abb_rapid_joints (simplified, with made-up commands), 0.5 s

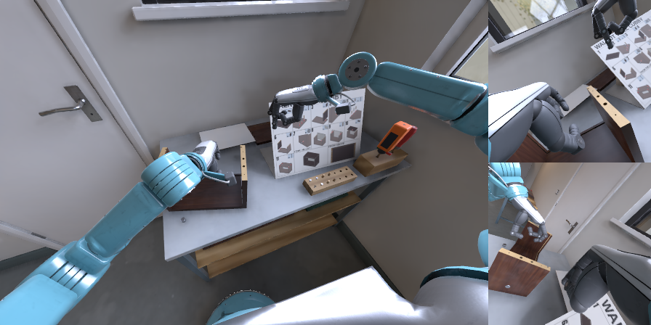R joints 99 67 -86 102 116 -46 -27, 530 -230 1039, 10 26 -96, 57 77 27, 0, tips 21 44 80, 17 48 125, 6 43 74. L joints 51 12 -57 121 9 -91 63, 479 -39 966, 22 -29 -93, -95 14 -26, 20, tips 17 -23 106, 17 -71 107, 6 -44 74. Torso joints 278. Base. Head -16 48. Camera 156 -22 1331, 64 -18 -74, -27 -96 0
T_ROB_R: MoveAbsJ [98.8,66.8,-86.4,102.0,115.9,-46.0,-26.9], v10, fine, tool0;
T_ROB_R: g_MoveTo 0.0;
T_ROB_R: Set_thumb [21.0,44.4,80.0];
T_ROB_R: Set_index [17.1,48.1,124.6];
T_ROB_R: Set_middle [6.1,43.4,74.3];
T_ROB_L: MoveAbsJ [51.4,11.7,-56.7,121.4,8.6,-90.9,62.6], v10, fine, tool0;
T_ROB_L: g_MoveTo 19.5;
T_ROB_L: Set_thumb [16.9,-22.7,106.2];
T_ROB_L: Set_index [17.0,-70.6,107.3];
T_ROB_L: Set_middle [6.3,-43.9,74.4];
Set_torso [278.1];
Set_base [0.0,0.0,0.0];
Set_head [-16.0,47.9];

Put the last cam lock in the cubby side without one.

T_ROB_R: Set_thumb [21.0,44.5,79.8];
T_ROB_R: Set_index [16.8,48.5,125.0];
T_ROB_R: Set_middle [6.1,43.4,74.2];
T_ROB_L: MoveAbsJ [42.8,12.5,-57.7,122.9,-6.2,-98.4,78.1], v150, fine, tool0;
T_ROB_L: g_MoveTo 14.0;
T_ROB_L: Set_thumb [17.0,-25.6,106.2];
T_ROB_L: Set_index [17.4,-67.0,107.4];
T_ROB_L: Set_middle [6.6,-43.1,75.2];
Set_base [0.1,0.2,0.0];
Set_head [-16.1,47.8];
